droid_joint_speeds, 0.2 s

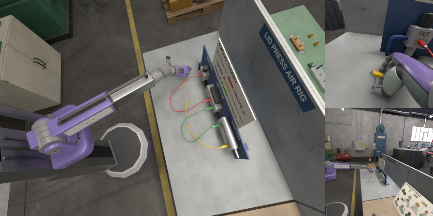R joints -9 78 237 -8 -32 55, 899 146 -3, 26 43 -86, 86 -51 0, 6, tips 17 30 104, 18 65 105, 6 36 86, -9 32 78, -18 32 70. Torso joints 691. Base. Camera 628 -396 980, 0 34 -94, 88 -44 -16

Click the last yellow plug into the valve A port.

[0.00, -0.01, 0.000, 0.00, 0.01, 0.00, 0.98, 0.000, 0.000, 0.000, 0.004, -0.010, -0.002, 0.000, 0.000, 0.000, 0.000, 0.000, 0.000, 0.000, 0.000, 0.000, -0.001, 0.000, 0.000, 0.00]
